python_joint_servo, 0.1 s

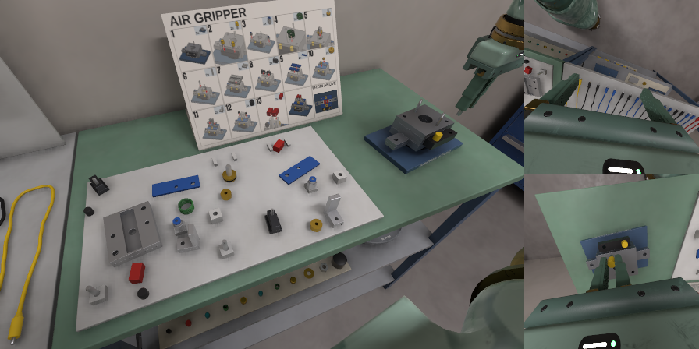R joints 116 95 -93 86 135 -128 37, 362 -625 1011, 1 2 -100, 0 100 2, 13. L joints 38 147 -23 130 164 -87 32, 268 410 1124, 0 0 -100, 0 100 0, 110. Torso joints 278. Base. Head -29 49. Camera 159 -38 1310, 58 -32 -75, -48 -88 0
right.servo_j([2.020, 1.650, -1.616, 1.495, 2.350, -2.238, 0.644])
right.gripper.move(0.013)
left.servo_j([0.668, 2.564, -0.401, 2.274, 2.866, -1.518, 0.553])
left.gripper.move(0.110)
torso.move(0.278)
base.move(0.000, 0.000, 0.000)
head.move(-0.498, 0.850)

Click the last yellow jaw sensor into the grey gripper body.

right.servo_j([1.989, 1.656, -1.652, 1.454, 2.275, -2.131, 0.540])
right.gripper.move(0.000)
